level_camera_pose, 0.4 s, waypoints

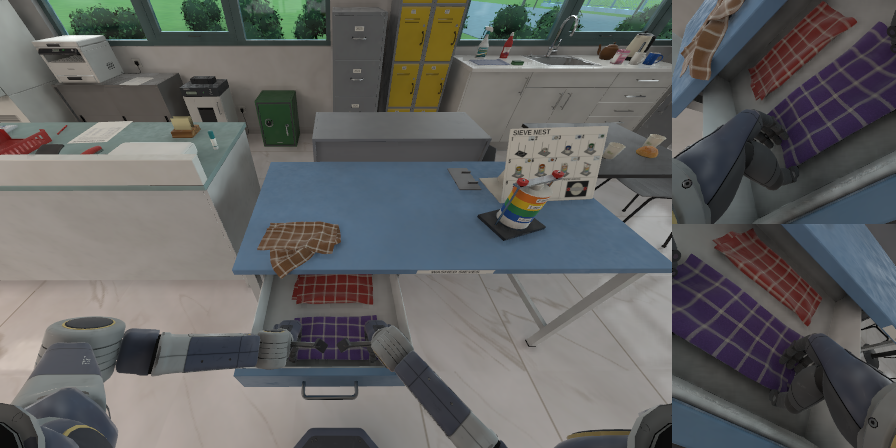R 103 772 265, 0 98 -17, 0 17 98, 43, tips 15 18 124, 21 76 125, 4 76 125, -13 76 122, -27 79 110. L -120 772 265, 0 99 -17, 0 -17 -99, 44, tips 15 -17 124, 21 -76 125, 4 -76 125, -13 -77 122, -28 -79 109. Base. Head 0 44. Camera 1478, 0 70 72, 100 0 0
R526693316500598483500517598043t500500500i500500500m500500500r500500500l500500500 L470693316500599483500483401044t500500500i500500500m500500500r500500500l500500500 B500500500 E500500

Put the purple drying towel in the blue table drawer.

R526693315500598481500519598048t500498500i500502500m500502500r500502500l500501500 L470693316500598481500481402048t500502500i500498500m500498500r500499500l500499500
